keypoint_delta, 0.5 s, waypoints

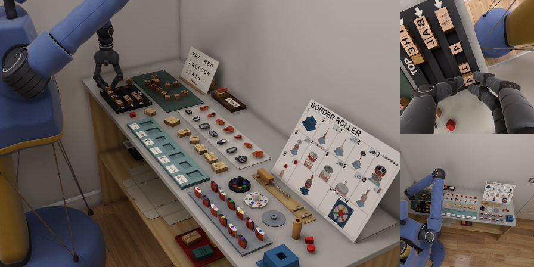R -427 1015 2109, -2 100 -2, -100 -3 -7, 13, tips 0 -19 176, 15 21 178, -15 13 176. Base. Camera 1065, 0 52 85, 100 0 0

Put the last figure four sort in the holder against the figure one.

R504505496487500496513501497t500505499i500493498m500501500 B500500500
